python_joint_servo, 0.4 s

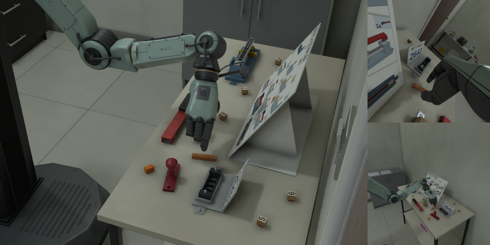R joints 2 33 75 -41 -101 75, 696 -149 61, 0 -5 -100, 5 -100 5, 16, tips 19 31 149, 21 81 150, 8 52 89, -13 48 79. Torso joints 619. Base. Camera 900 -1191 911, -20 78 -60, 96 26 2
arm.servo_j([0.026, 0.578, 1.310, -0.712, -1.763, 1.302])
arm.gripper.move(0.016)
arm.move_thumb(0.019, 0.031, 0.149)
arm.move_index(0.021, 0.081, 0.150)
arm.move_middle(0.008, 0.052, 0.089)
arm.move_ring(-0.013, 0.048, 0.079)
torso.move(0.619)
base.move(0.000, 0.000, 0.000)

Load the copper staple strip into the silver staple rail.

arm.servo_j([0.036, 0.569, 1.280, -0.704, -1.728, 1.326])
arm.gripper.move(0.009)
arm.move_thumb(0.019, 0.036, 0.148)
arm.move_index(0.020, 0.079, 0.149)
